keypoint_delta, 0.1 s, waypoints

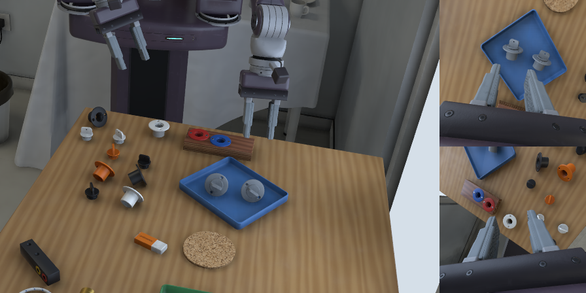R -124 605 1239, 41 89 -21, -83 26 -49, 44. L 152 681 1113, 1 95 -32, -100 -1 -4, 38. Camera 826, 6 55 84, 99 -11 0

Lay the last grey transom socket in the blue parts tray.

done
